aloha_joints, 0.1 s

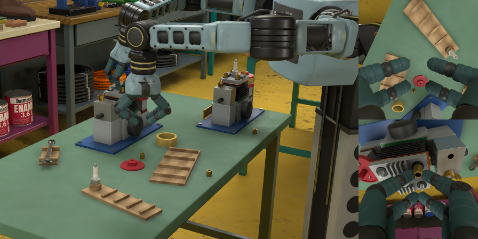R joints 96 44 -102 93 78 -85 10, 550 -247 186, 18 -22 -96, 77 64 0, 8, tips 18 -12 131, 19 12 131, -19 6 129, -19 -6 129. L joints 97 36 -101 82 -84 84 40, 545 180 192, 0 0 -100, 100 -10 0, 19, tips 19 18 109, 19 -18 109, -19 -18 109, -19 18 109. Torso joints 710. Base. Camera 764 1457 648, -22 -92 -32, -97 22 3
[1.693, 0.625, -1.762, 1.426, -1.458, 1.464, 0.690, 0.17, 0.019, 0.018, 0.109, 0.019, -0.018, 0.109, -0.019, -0.018, 0.109, -0.019, 0.018, 0.109, 1.681, 0.766, -1.773, 1.628, 1.353, -1.490, 0.183, 0.07, 0.018, -0.012, 0.131, 0.019, 0.012, 0.131, -0.019, 0.006, 0.129, -0.019, -0.006, 0.129, 0.710, 0.000, 0.000, 0.000]

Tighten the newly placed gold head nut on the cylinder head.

[1.687, 0.624, -1.765, 1.426, -1.462, 1.457, 0.691, 0.17, 0.019, 0.018, 0.109, 0.019, -0.018, 0.108, -0.019, -0.018, 0.109, -0.019, 0.017, 0.109, 1.653, 0.661, -1.760, 1.469, 1.433, -1.646, 0.770, 0.00, 0.018, -0.004, 0.128, 0.019, -0.001, 0.126, -0.019, 0.000, 0.126, -0.019, 0.000, 0.126, 0.713, 0.000, 0.000, 0.000]
